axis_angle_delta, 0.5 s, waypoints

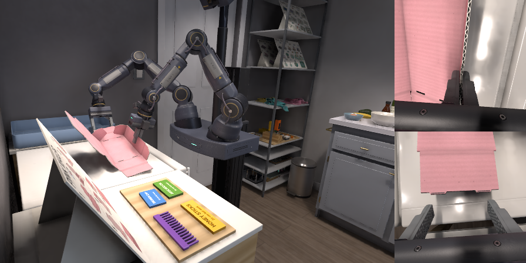R 484 -350 914, 3 47 -88, 100 -5 0, 82. L 434 -58 921, 25 -18 -95, -97 1 -26, 3. Base. Camera 906 921 1271, -63 -73 -27, -77 64 5

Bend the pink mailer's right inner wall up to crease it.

right position: 0.1 2.6 0.9; rotation: -0.69 0.71 -0.12 0.1
left position: -0.1 -0.8 -2.2; rotation: 1.00 0.00 -0.03 6.0; gripper: 0.0
base: 0.0 0.0 0.0
